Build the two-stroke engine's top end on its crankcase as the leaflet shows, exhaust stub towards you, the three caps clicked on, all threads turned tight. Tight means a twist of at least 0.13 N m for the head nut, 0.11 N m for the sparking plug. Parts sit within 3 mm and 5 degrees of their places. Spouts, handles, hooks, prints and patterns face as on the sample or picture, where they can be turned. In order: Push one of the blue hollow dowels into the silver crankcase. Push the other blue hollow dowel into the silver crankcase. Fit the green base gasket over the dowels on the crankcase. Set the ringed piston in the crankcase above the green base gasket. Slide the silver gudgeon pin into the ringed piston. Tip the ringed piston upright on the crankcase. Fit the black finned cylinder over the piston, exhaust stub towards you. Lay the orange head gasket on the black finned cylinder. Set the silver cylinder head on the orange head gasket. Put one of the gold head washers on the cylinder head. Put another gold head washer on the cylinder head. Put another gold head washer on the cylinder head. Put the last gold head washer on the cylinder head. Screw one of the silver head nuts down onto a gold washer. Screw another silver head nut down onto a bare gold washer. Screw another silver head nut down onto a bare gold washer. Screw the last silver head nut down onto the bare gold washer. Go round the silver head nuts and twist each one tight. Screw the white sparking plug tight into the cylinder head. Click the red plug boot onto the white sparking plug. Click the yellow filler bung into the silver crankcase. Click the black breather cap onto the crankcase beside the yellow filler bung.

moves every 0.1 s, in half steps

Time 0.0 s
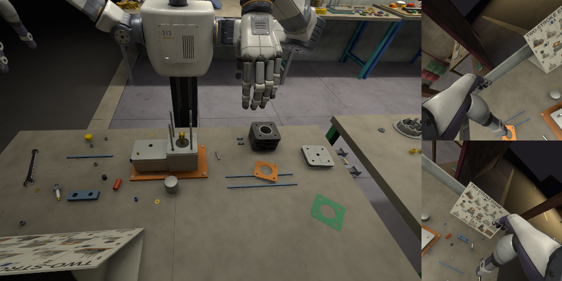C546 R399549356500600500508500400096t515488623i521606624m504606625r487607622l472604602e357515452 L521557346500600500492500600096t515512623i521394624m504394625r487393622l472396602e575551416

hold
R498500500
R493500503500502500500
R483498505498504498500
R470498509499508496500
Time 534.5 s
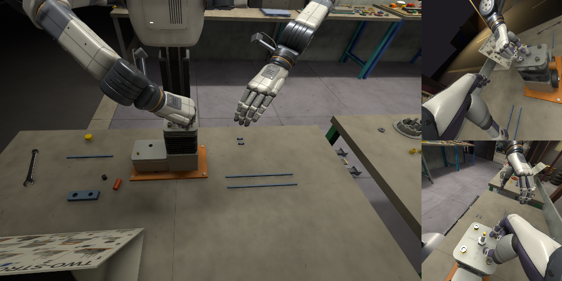C546 R484597364497592538600500508016t516525625i515568625m507544574r490540566l478539559e402526388 L534588364489598487564517575096t515519619i521388621m504388622r488387618l472389598e597533457

R523502529
R511502541
R494504542t503504499
R482506541
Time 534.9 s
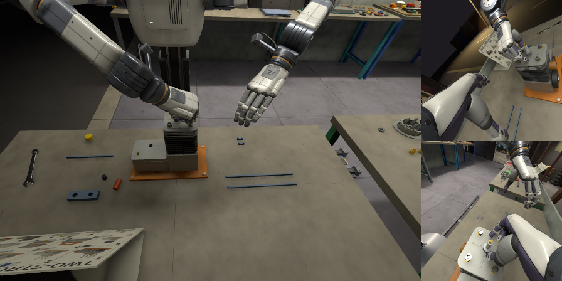C546 R485597369496593537600501508020t506521624i515568625m507544574r490540566l478539559e401523389 L534588364489599487564517575096t515519619i521388621m504388622r488387618l472389598e597533457

R469506533t513507500
R465504514t511508500
R465502489t504503500
R466504477t499499500m500498500
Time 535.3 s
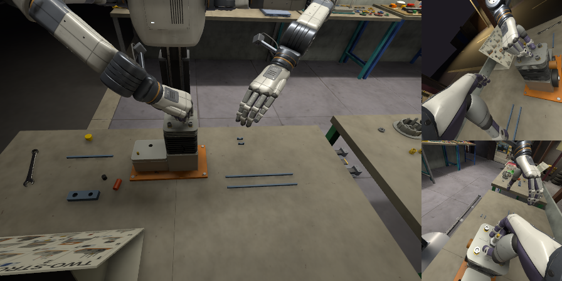C546 R480597370496592538600501509013t518528624i515568625m506545575r490540566l478539559e396522389 L535588364488598487564518575096t515519619i521388621m504388622r488387618l472389598e598533457

R477502469t497498500m500497500
R497500463m500498499
R519502463498502500500i499491499m500499499
R532502471i500489499
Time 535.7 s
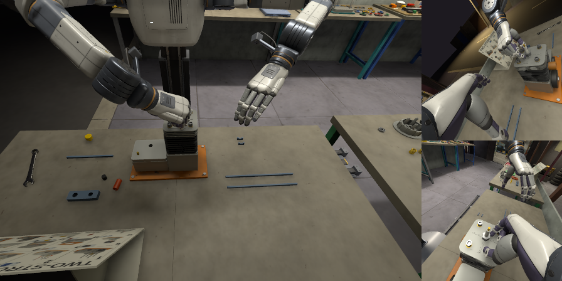C546 R481597364497593538600500508014t516526624i515568625m506543574r490540566l478539559e398526389 L534588364489598487564517575096t515519619i521388621m504388622r488387618l472389598e597533457

R537502497i500493499
R534500516
R523500531t498499501i499501500
R511500537i500503500
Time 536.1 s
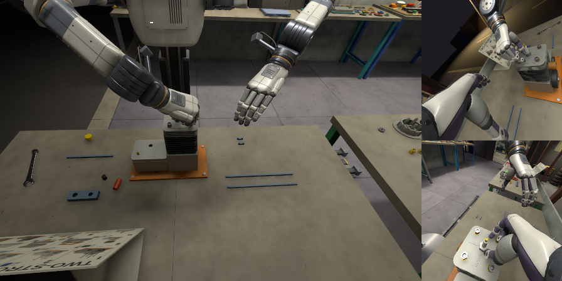C546 R486597367497593537600500508016t510522624i515564625m506543574r490540566l478539559e403525388 L534588364489598487564517575096t515519619i521388621m504388622r488387618l472389598e597533457

R495504540t503503500i500504500
R482506541t508505500
R469506533t513506501i500502501
R465506514t512508500
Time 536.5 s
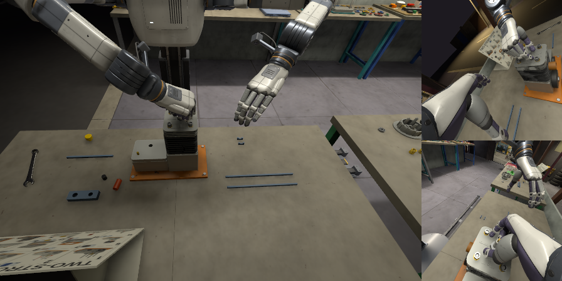C546 R483597372497593537600500508017t514525625i515568625m506544575r490540566l478539559e397522389 L534588364489598487564517575096t515519619i521388621m504388622r488387618l472389598e597533457

R463504489t505504499
R462506475t499500500m500498500
R476502467t497498500m500498500
R497502463t497498500m500499499
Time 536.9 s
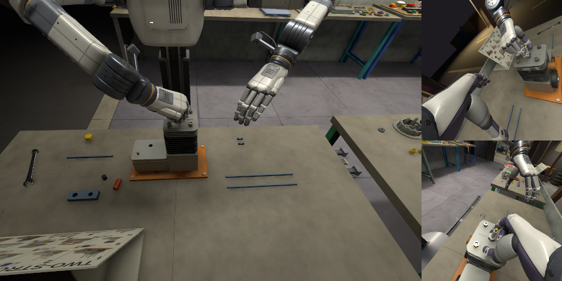C546 R478597368497593538600500509019t516527624i516577627m506544575r490540566l478539559e395524389 L533587365489598486564517575096t515519619i521388621m504388622r488387618l472389598e598533457

R519502463i499491498
R532502471i500489498
R538502495i500493498
R534500516
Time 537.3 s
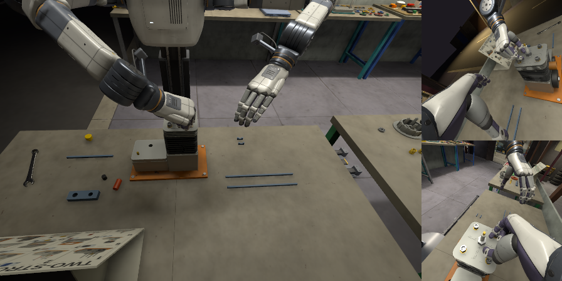C546 R485597364497593537600500508013t516526624i516564624m506543574r490540566l478539559e402527388 L534588364489598487564517575096t515519619i521388621m504388622r488387618l472389598e597533457

R525500531t498500500i499501500
R511500537i499503501
R495504540
R480506541t508506500i500503501
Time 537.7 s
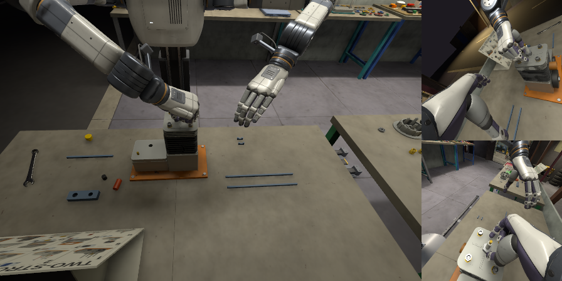C546 R485597369497593537600500508019t505521624i515566625m506543574r490540566l478539559e401524389 L534588363489599487564517575096t515519619i521388621m504388622r488387618l472389598e597533457

R469506533t513507501
R465506516t512508500
R463502489t505503500
R462504475t499499500m500498500
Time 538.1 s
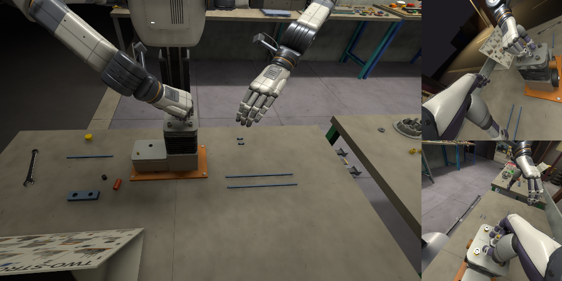C546 R481597371496593537600501509014t518528624i515568625m506546575r490540566l478539559e395523389 L535588364488598487564518575096t515519619i521388621m504388622r488387618l472389598e598533457

R476502467t497498500m500497500
R497502463m500499499
R519502463i499491499
R530502471i500489498
